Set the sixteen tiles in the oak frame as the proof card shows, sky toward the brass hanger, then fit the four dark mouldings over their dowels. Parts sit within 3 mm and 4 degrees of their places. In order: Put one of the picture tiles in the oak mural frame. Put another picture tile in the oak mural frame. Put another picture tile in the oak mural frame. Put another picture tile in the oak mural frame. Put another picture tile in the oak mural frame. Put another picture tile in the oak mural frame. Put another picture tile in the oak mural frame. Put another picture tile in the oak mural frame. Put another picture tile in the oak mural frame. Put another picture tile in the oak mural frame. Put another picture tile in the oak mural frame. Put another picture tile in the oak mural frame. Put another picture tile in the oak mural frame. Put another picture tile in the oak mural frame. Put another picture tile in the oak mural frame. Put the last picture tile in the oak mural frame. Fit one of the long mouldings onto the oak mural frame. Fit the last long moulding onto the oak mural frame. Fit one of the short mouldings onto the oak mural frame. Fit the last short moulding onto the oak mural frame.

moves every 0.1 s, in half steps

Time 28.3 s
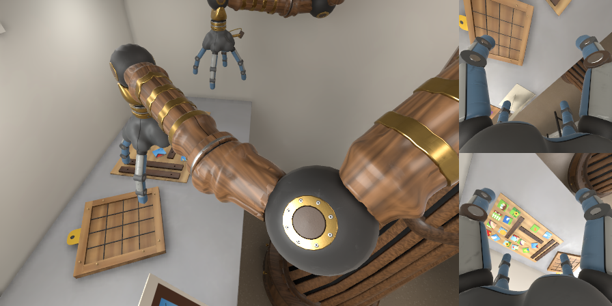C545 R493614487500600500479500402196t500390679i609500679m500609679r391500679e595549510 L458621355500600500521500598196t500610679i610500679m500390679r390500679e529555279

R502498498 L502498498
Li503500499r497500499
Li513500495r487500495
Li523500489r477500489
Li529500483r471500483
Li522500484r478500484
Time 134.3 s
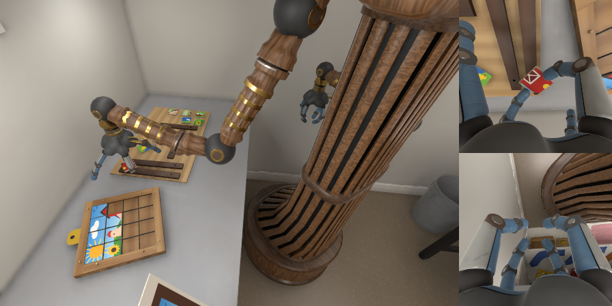C545 R621693518500600500417500444050t500465678i535500679m500535679r465500679e680634433 L399682408500600500557500418045t500533663i636500665m500469663r364500665e498635388

L499498372500524500500
L498504373497524500500e504494472
L497512376497524500500e501496489
L501516396498522501500e499498496
L502516418498518501500e497498500
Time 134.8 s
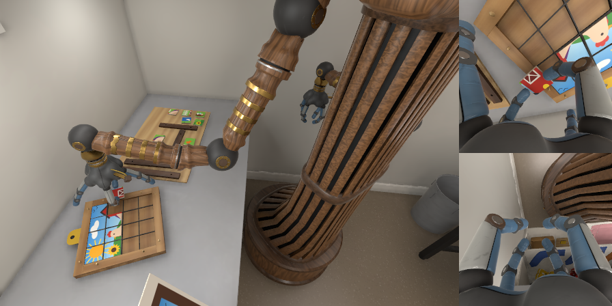C545 R621693518500600500417500444050t500465678i535500679m500535679r465500679e680634433 L398685374500600501536501407045t500533663i636500665m500469663r364500665e500633381

L501512449497512500500e496500505
L500506477e495500506
L501502494e499500506
L502500499498500501500
hold
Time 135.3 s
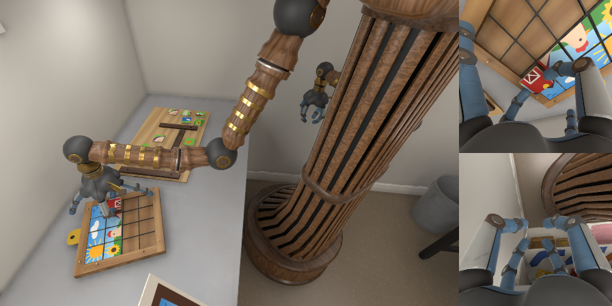C545 R621693518500600500417500444050t500465678i535500679m500535679r465500679e680634433 L397687366500600500530500405045t500533663i636500665m500469663r364500665e499633381

L503496500498500501500
hold
L503498500
hold
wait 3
L500506500
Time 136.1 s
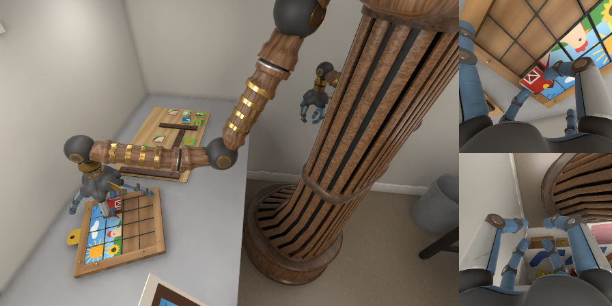C545 R621693518500600500417500444050t500465678i535500679m500535679r465500679e680634433 L397687366500600500530500405045t500533663i636500665m500469663r364500665e499634382

L500514500502500499500
L502516499
L502512499
L503510500
L502508503
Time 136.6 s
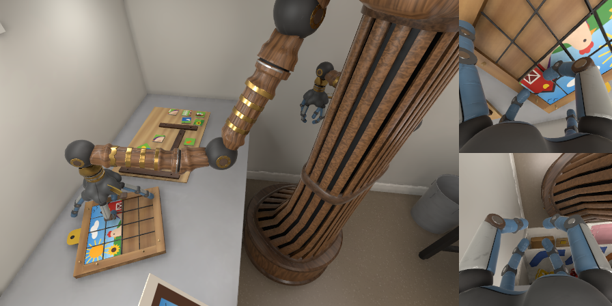C545 R621693518500600500417500444050t500465678i535500679m500535679r465500679e680634433 L397692366501600500530500405045t500533663i636500665m500469663r364500665e499634382

L501504502
L501502502
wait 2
L503500500t500499500m500501500
L503498500t500500501m500501500
Lt500501502m500499500
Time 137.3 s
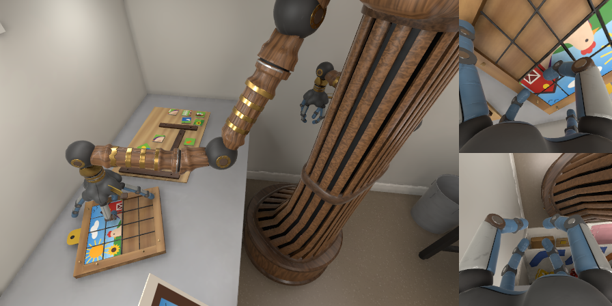C545 R621693518500600500417500444050t500465678i535500679m500535679r465500679e680634433 L397692367501600500530500405045t500534664i636500665m500469663r364500665e499633382

L503494500m500498500
L503490500t500504504m500497501
L502484499t500502502i501500499m500496503r499500499
L502480499t500501500i505500496m500496503r494500496
L503476500i508500494r493500495
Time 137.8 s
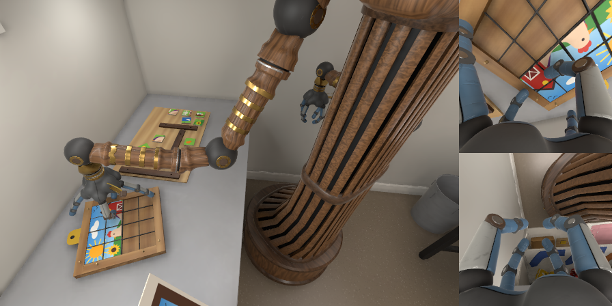C545 R621693518500600500417500444050t500465678i535500679m500535679r465500679e680634433 L397689367501600500530500405052t500536666i639500663m500465666r360500663e499633382

L502474506500496500500r493500495
L504474515500486500500i505500496r496500496
L509476541500464500500r497500498
L514480567500442500500
L518486589500432500500i501500499
